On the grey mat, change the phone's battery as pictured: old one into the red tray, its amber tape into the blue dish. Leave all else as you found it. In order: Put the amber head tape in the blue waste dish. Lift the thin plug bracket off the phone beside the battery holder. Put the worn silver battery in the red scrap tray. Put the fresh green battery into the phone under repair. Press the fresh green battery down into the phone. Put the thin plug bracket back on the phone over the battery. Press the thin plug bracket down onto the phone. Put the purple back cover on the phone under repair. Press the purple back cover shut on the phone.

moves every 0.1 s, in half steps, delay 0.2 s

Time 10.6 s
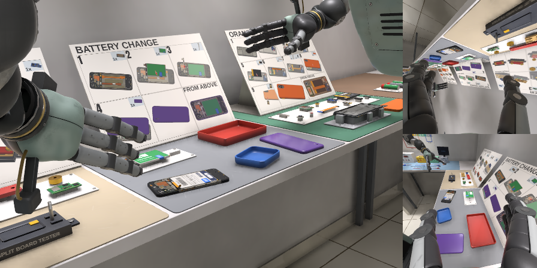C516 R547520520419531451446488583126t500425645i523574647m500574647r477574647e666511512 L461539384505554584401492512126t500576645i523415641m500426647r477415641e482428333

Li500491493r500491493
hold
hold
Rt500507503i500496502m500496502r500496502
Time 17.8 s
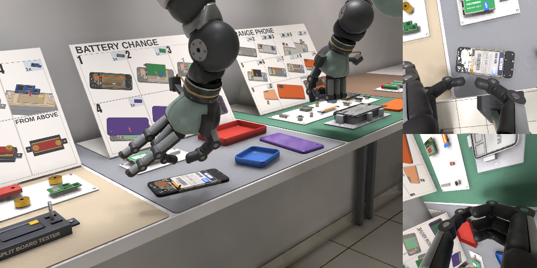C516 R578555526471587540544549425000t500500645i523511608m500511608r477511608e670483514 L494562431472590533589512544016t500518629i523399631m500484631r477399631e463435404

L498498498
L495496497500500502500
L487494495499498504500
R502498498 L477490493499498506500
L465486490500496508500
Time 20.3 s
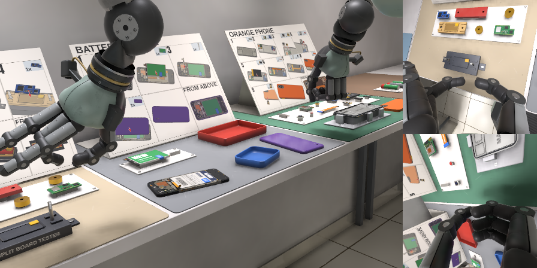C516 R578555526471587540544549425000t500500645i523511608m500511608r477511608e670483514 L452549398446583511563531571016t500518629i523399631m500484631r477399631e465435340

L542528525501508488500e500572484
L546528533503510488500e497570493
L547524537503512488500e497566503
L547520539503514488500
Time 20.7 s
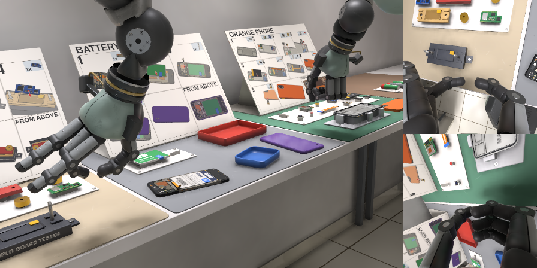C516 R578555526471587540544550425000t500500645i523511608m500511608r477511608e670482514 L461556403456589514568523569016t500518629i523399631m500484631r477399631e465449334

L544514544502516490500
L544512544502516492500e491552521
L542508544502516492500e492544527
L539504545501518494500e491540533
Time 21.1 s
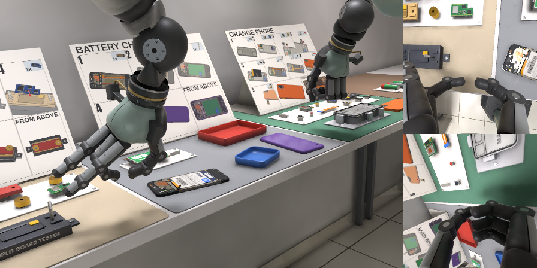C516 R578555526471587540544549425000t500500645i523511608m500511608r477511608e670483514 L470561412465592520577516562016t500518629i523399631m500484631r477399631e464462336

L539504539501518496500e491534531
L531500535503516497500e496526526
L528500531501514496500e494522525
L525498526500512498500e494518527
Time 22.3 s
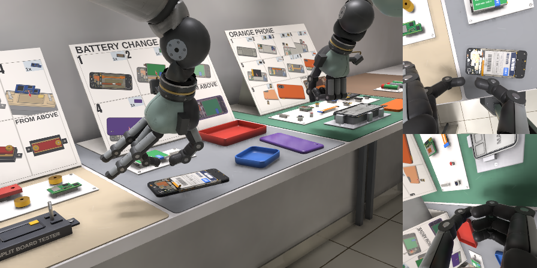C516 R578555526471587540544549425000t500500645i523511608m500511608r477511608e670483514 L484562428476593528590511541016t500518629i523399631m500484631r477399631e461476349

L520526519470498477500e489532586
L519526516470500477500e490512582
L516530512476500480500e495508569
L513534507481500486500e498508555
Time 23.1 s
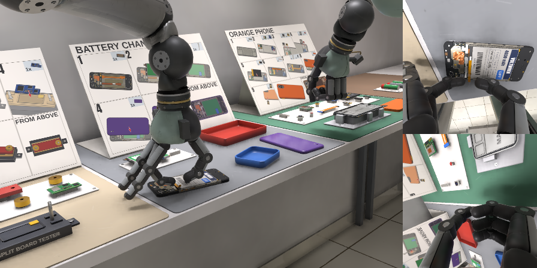C516 R578555526471587540544549425000t500500645i523511608m500511608r477511608e670483514 L490575433500600500591500541016t500518629i523399631m500484631r477399631e459483371

hold
L502500498
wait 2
L500498498t500496500i500498498m500504500r500498498
Lt500495500m500505500
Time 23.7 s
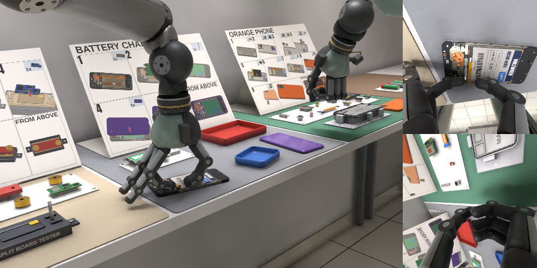C516 R578555526471587540544549425000t500500645i523511608m500511608r477511608e670483514 L490576433500600500591500541016t500518629i523399631m500484631r477399631e459483372

L500498498t500495500m500505500e497492505
Lt500496500m500505500
Lt500496500m500505500
Lt500496500m500505500
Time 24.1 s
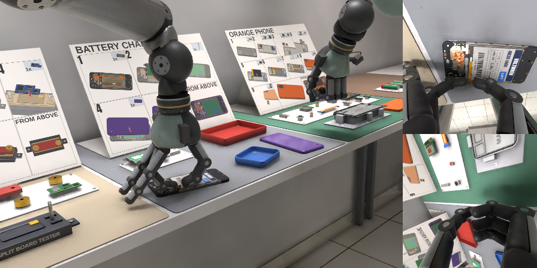C516 R578555526471587540544549425000t500500645i523511608m500511608r477511608e670483514 L490576432500600500591500541008t500514629i523400632m500488631r477400631e459482372

Lt500496500m500505500
Lt500495499m500500499
Lt500500499m500502499
Lt500499498i500499499m500505497r500499499
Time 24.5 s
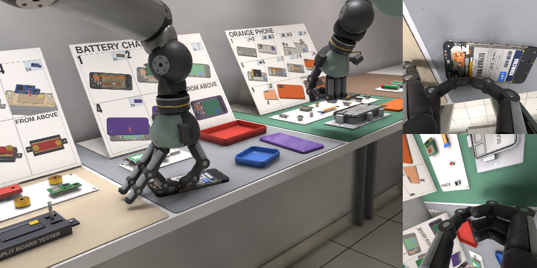C516 R578555526471587540544549425000t500500645i523511608m500511608r477511608e670483514 L490576432500600500591500541000t500509630i523400632m500493631r477400631e459482372

Lt500499498i500503502m500507496r500503503
L500498498i500504504m500505497r500505504
L500492498i500504503m500505497r500505504e496486507
L500484498e494480507
L500470498i500502502m500505497r500504503e493474505
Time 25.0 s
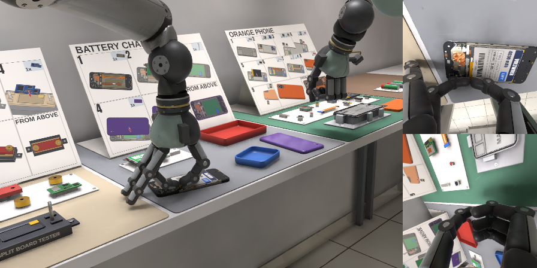C516 R578555526471587540544549425000t500500645i523511608m500511608r477511608e670483514 L490576432500600500591500541000t500510629i523405636m500493631r477404635e459482372

L503464497i500504503e493474505
L500474498t500497498i500503502e495480505
Li500501501m500505498r500502501
Lt500497498i500499499m500505497r500502502
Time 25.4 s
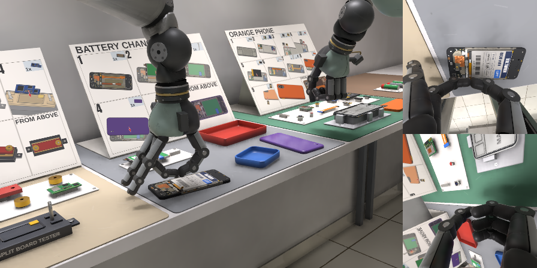C516 R578555526471587540544549425000t500500645i523511608m500511608r477511608e670483514 L490570432500600500591500541000t500509628i523409638m500495630r477408638e457476373

Li500499499r500504502
Lr500505503
Li500499499r500505503
L503500497500498500500t500498499i500497498m500503498r500501501
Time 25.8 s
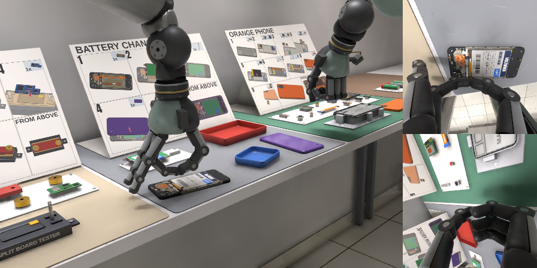C516 R578555526471587540544549425000t500500645i523511608m500511608r477511608e670483514 L490569432500600500591500541000t500509628i523413641m500495630r477412640e457475373

L506504491500494500500t500502500i500492495m500497500r500493495
L507506487502492500500t500507501i500485489m500491501r500486490e499494496
L507508485502492500500t500508501i500488491m500489501r500486489e498490498
L507508487500492500500m500492501r500490492e500496502
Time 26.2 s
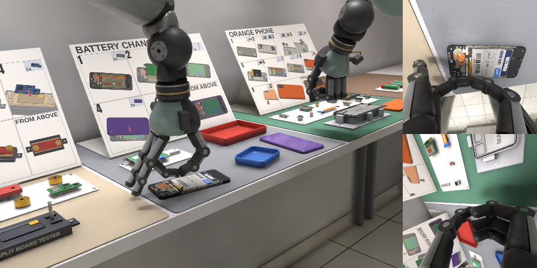C516 R578555526471587540544549425000t500500645i523511608m500511608r477511608e670483514 L491570431500600500590500543000t500510628i523411640m500494630r477410639e457475373

L506512491t500504500i500496497
L503512497500498500500i500496497
L503514497r500499499
L502514498i500496496
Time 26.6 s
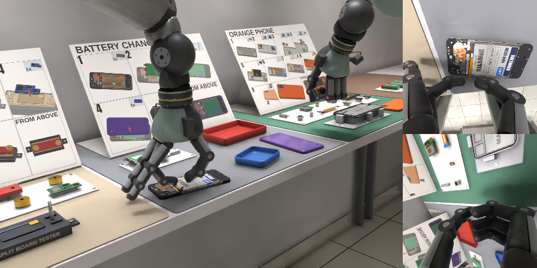C516 R578555526471587540544549425000t500500645i523511608m500511608r477511608e670483514 L492573429500600500588500547014t500517629i523402634m500485631r477398630e457474372

L502514498
L502510498i500496496
Li500497498
hold
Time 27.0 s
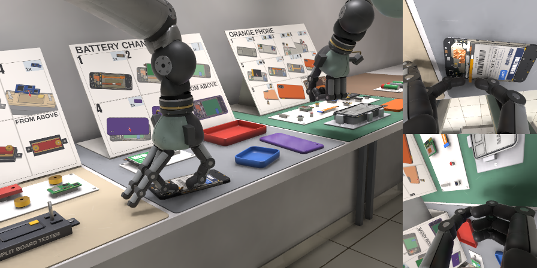C516 R578555526471587540544549425000t500500645i523511608m500511608r477511608e670483514 L492576429500600500588500548015t500517629i523401633m500484631r477398629e457476372

L500498498i500496497
Li500498498
Lt500497501m500504500
Lt500495500m500505500
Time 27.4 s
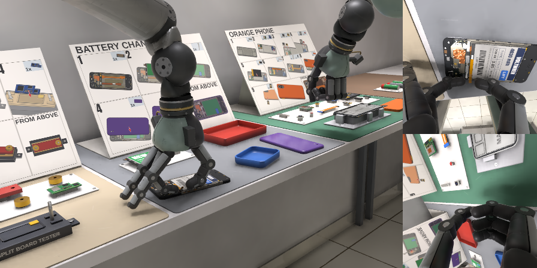C516 R578555526471587540544549425000t500500645i523511608m500511608r477511608e670483514 L492576429500600500588500548015t500517629i523398630m500484631r477398629e457476372

Lm500505500
Lt500496500m500500499
Lt500496500m500499500
hold
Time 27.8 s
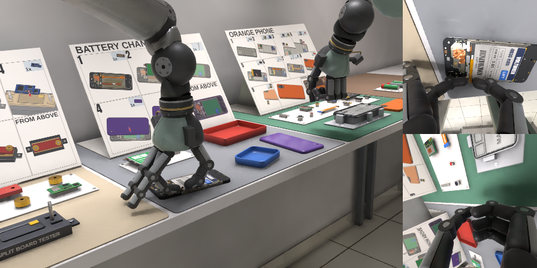C516 R578555526471587540544549425000t500500645i523511608m500511608r477511608e670483514 L492576429500600500588500548008t500514629i523400632m500488631r477398629e457476372

Lt500496500m500499500
Lt500500499m500502499
Lt500499498i500500499m500505497r500505504
Lt500499498i500504503m500506497r500506505
Lt500498498i500506505m500505498r500506505
Lt500498499i500505504r500506505
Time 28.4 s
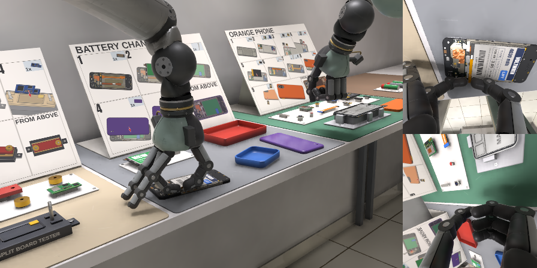C516 R578555526471587540544549425000t500500645i523511608m500511608r477511608e670483514 L492576429500600500588500548005t500511629i523400632m500488630r477398629e457476372

Lr500506505
Li500502501r500507505
Lt500498499r500507504
Lm500503499r500505503
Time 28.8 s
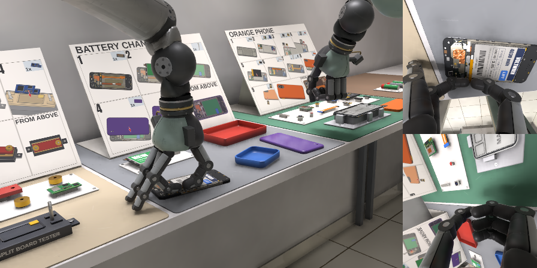C516 R578555526471587540544549425000t500500645i523511608m500511608r477511608e670483514 L492576429500600500588500548001t500510628i523408638m500492629r477406636e457476372

Lt500497499i500504503r500506504
Li500506504r500507504
Li500505503m500504499r500506503
Li500501500
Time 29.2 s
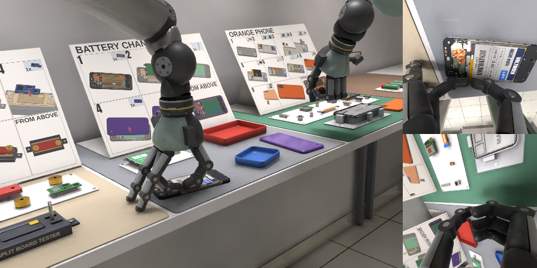C516 R578555526471587540544549425000t500500645i523511608m500511608r477511608e670483514 L492576429500600500588500548001t500510628i523410639m500492629r477411640e457476372

L502498498t500497499i500502501r500506503
L502492498i500504502r500507504
L502482498i500505503m500504498r500507504
L500468498r500505502
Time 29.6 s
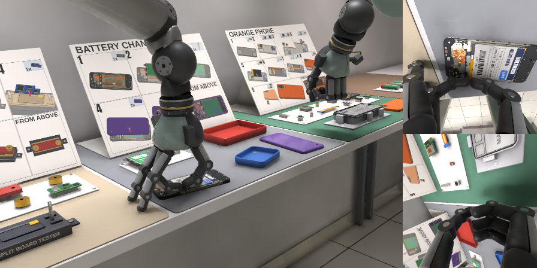C516 R578555526471587540544549425000t500500645i523511608m500511608r477511608e670483514 L492576429499600500588501548000t500510628i523412640m500492629r477414641e457476373

L500466498t500497499i500503502m500505498
Lt500498499i500501500m500503498r500499499
Li500498498m500501500r500495498
Lt500498499i500497498m500502499r500494497
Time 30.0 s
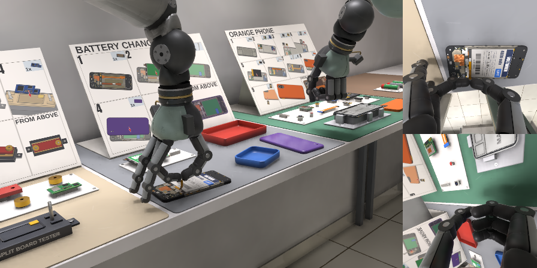C516 R578555526471587540544549425000t500500645i523511608m500511608r477511608e670483514 L492570429500600500588500548000t500509628i523417643m500494629r477422645e457474371

Li500498499r500496498
Lt500497499i500501500m500503498r500499500
R497498493 L502498498i500502501r500501501
R473498465496500501500 L503498497500498500500t500501500i500497498m500500499r500497498
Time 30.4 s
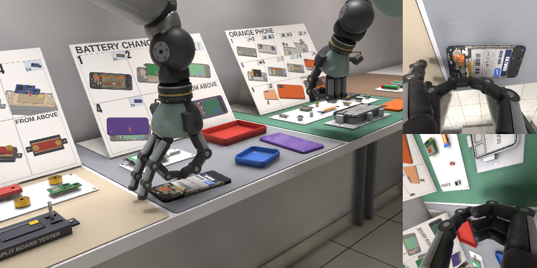C516 R578555526471587540544549425000t500500645i523511608m500511608r477511608e670483514 L492570429500600500588500548000t500508628i523415642m500494629r477416642e457473371

R447500435491498504500e431504518 L505500495500496500500t500506501i500487492m500495501r500488492
R433502422490496506500e419486523 L504502493500494500500t500510501i500484489m500491501r500484489
R434502420490496508500e420484519 L504502491500494500500i500485489r500487491
R436502420490496510500e426502508 L504500491500494500500m500495501r500491493
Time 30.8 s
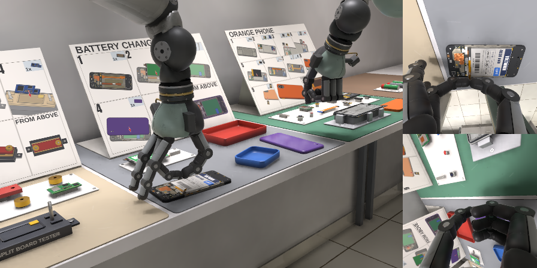C516 R572555519470588537544548424000t500500645i523511608m500511608r477511608e663484516 L492570429500600500587500549000t500509628i523412640m500492629r477413640e457474371

R438502421490496510500 L506500491502494500500
R438502421490494510500 L506502493502496500500
R438504421490494510500 L505504495500496500500
R436504420490496510500 L505504497
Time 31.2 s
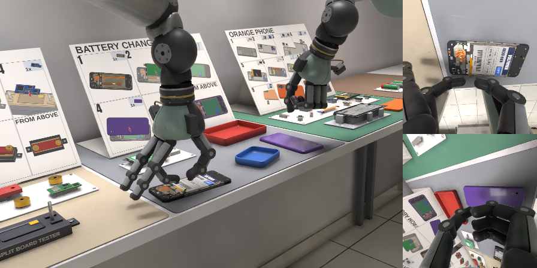C516 R557556502463588530543545422000t500500645i523511608m500511608r477511608e646484518 L493571427500600500585500553015t500517629i523398630m500485630r477398630e457474370

R436504420490496510500 L505506497500498500500
R437504423490496508500 L503506497
R438506421490496506500 L502506498
R437506423489496506500 L502506498
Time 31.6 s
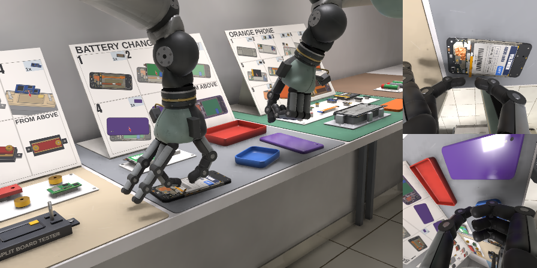C516 R542557485456587522543542420000t500500645i523511608m500511608r477511608e631490515 L493572426500600500584500555015t500517629i523398629m500485630r477398630e457474370

R437506423489494506500 L504506499
R437508423485494505500 L504506501
R437510423479492504500 L502506500
R442510430471490500500 L502506498
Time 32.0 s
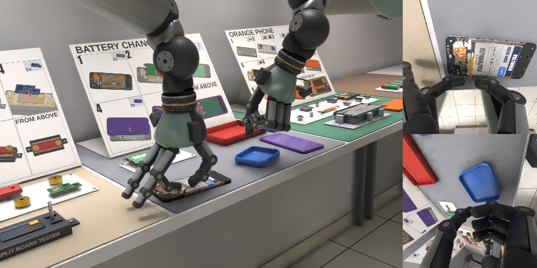C516 R527559467452587513544537418000t500500645i523511608m500511608r477511608e616495509 L494574426500600500584500555015t500517629i523398629m500485630r477398629e457475370

R446512437469490501500e477516476 L502504498
R457512452475492503500 L502504498
R471512465481494502500
R486506481487496501500 L504500501
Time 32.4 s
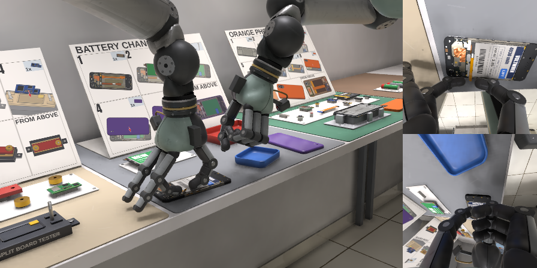C516 R514562451451587493549521415000t500500645i523511608m500511608r477511608e608500502 L493575426500600500584500555015t500517629i523398629m500485630r477398629e457476370

R498502491
hold
R504500501500500502500 L502498498
hold
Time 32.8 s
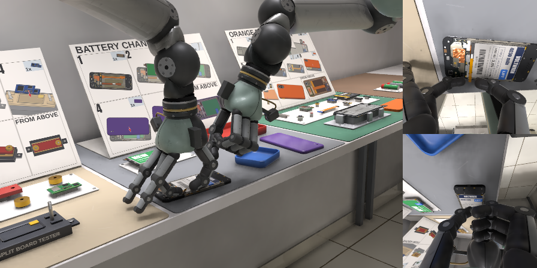C516 R509564446451586483552513415000t500500645i523511608m500511608r477511608e606502500 L494576426500600500584500555015t500517629i523398629m500485630r477398629e457476370

hold
R502498498
hold
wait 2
R504498501
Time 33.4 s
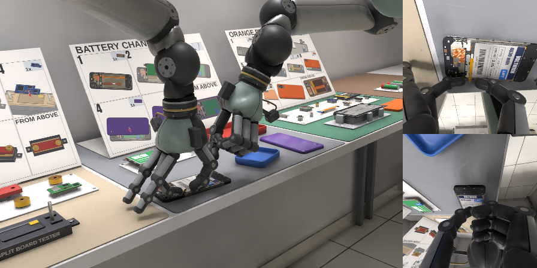C516 R509564446450585483552513415000t500500645i523511608m500511608r477511608e607502500 L494576426500600500584500555015t500517629i523398629m500485630r477398629e457476370

hold
L504498501
hold
hold
hold
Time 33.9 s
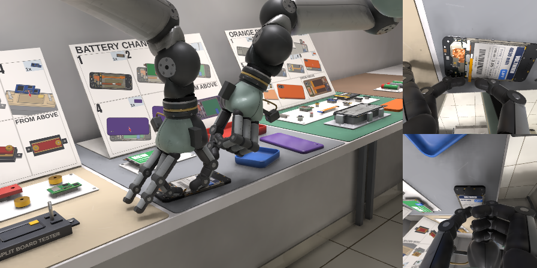C516 R509564446450585483552513415000t500500645i523511608m500511608r477511608e607502500 L494576426500600500584500555015t500517629i523398629m500485630r477398629e457476370

Lt500496500m500503500
Lt500494500m500505500
Lm500505500
Lt500496500m500505500
Lt500497500m500505500
Lt500497500m500502500
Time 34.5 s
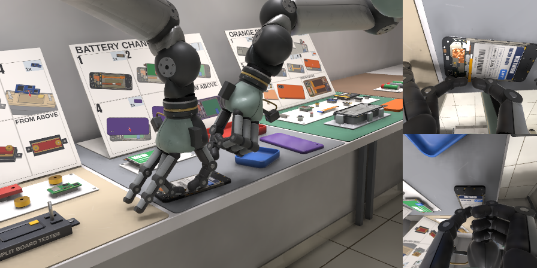C516 R509564446450585483552513415000t500500645i523511608m500511608r477511608e607502500 L494576426500600500584500555006t500513629i523398629m500489631r477398629e457476370

Lt500496500m500499500
Lt500500499m500502499
Lt500499498i500502502m500506497r500501501
Lt500498497i500506505m500509495r500504504
Lt500497498m500509495r500507506
Lt500496498i500506505r500507506
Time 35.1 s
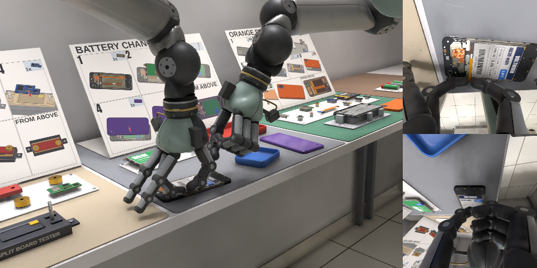C516 R509564446450585483552513415000t500500645i523511608m500511608r477511608e607502500 L494576426500600500584500555002t500510629i523398629m500491631r477398630e457476370

Li500506505r500507505
Li500507505r500507505
L502500500i500507505
Lr500506504
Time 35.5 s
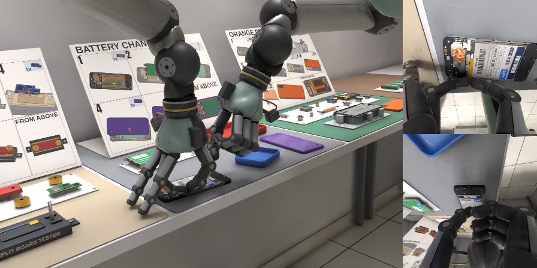C516 R509564446450585483552513415000t500500645i523511608m500511608r477511608e607502500 L494576426500600500584500555000t500510628i523404635m500493630r477404635e457476370

Li500505503
hold
hold
R503516505 Li500504503
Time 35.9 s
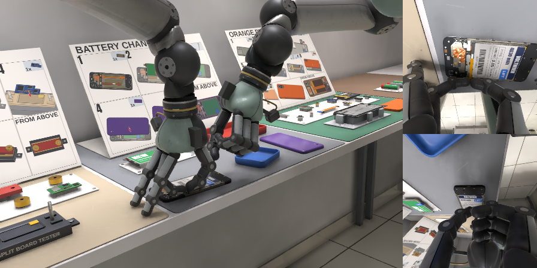C516 R509564446450585483552513415000t500500645i523511608m500511608r477511608e607502500 L494576426500600500584500555000t500510628i523411640m500493630r477411640e457476370

R504534509502502500500
R504538509
R503532507 Li500499499r500503502
R503526503
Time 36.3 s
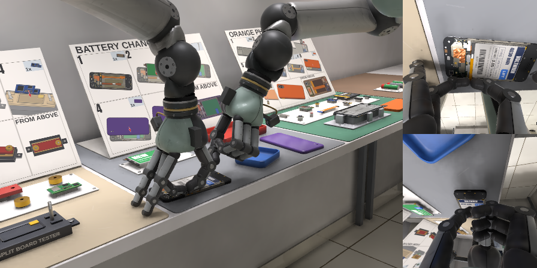C516 R510568447450585484551514415000t500500645i523511608m500511608r477511608e608504500 L494576426500600500584500555000t500510628i523412641m500493630r477411640e457476371

R502516500
R504514499
Lr500501501
hold
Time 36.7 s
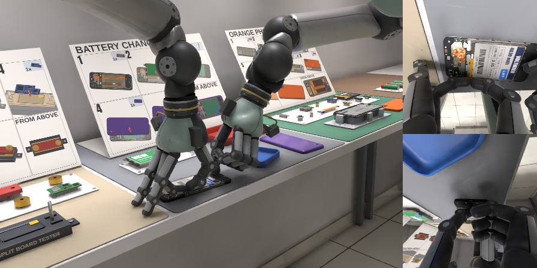C516 R509573448449585484551514415000t500501644i523511608m500511608r477511608e610506499 L494576426499600500584500555000t500510628i523413641m500493630r477412640e457476371

Rt500498501 Lr500501500
hold
Rt500498502 L502498500
Rt500498502 L502496500
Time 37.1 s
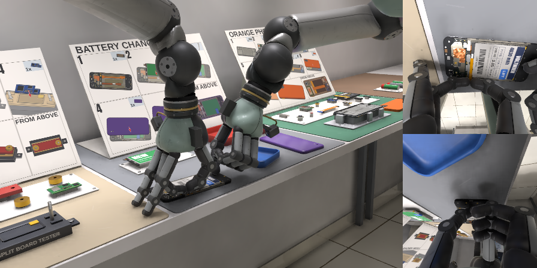C516 R509573448449585484550515415000t500501644i523511608m500511608r477511608e610506499 L494576426499600500584500555000t500510628i523413641m500493630r477412641e457476371

L504494501
L504492501
Rt500497503 L502488498
L502484498
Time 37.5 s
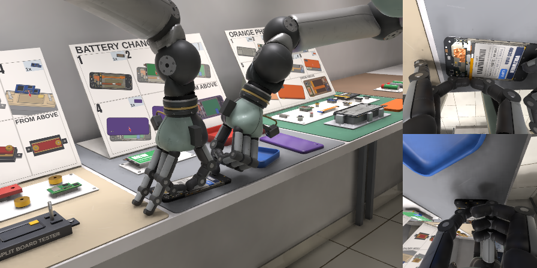C516 R509573448449585484550514415000t500501644i523511608m500511608r477511608e610506499 L494575426500600500584500555000t500510628i523414642m500493630r477415643e457476371

L502478498
L502472500
R504514499 L500480500
Rt500496503
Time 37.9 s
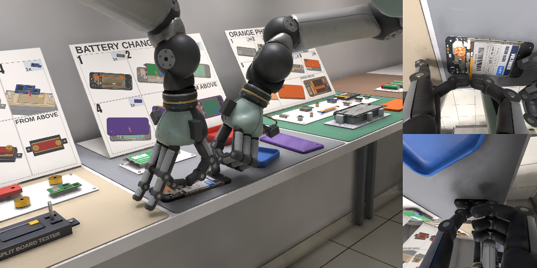C516 R509573448449585484550514415000t500501644i523511608m500511608r477511608e610506499 L494572426500600500584500555000t500510628i523415643m500493630r477417644e457474370

hold
L502498500
R504510499
R506494499502502498500t500495503
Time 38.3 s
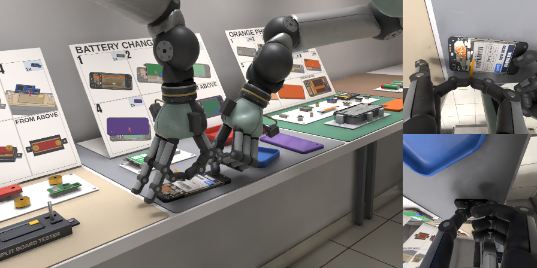C516 R509573448449585484551514415000t500501644i523511608m500511608r477511608e610506499 L494570426500600501584500555000t500510628i523415643m500494630r477417644e457473369

R510476502507502497500t500495503
R520460511518504500500
R537456520529508500500t500501499 L504496499
R557466537531508501500t500503498 L508486502502506502500
